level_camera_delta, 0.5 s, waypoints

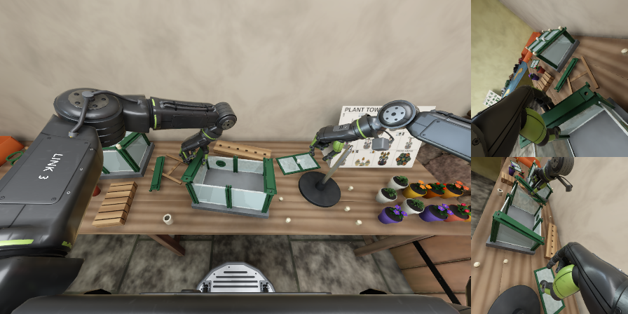R 296 416 370, -1 100 0, -85 -1 53, 15, tips 15 25 124, 15 67 126, 6 44 74, -10 40 66, -21 39 59. L -152 464 383, -7 97 -25, 99 4 -14, 37, tips 15 -19 124, 24 -71 126, 7 -72 126, -10 -43 56, -22 -42 51. Base. Head 0 49. Camera 650, 0 75 66, 100 0 0

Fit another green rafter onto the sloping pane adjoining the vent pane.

R500500500500500500499t500501501i500500500m500500500l500500500 L499505500501499500485t502488499i500507499m500506499r500500500l501501501 B500500500
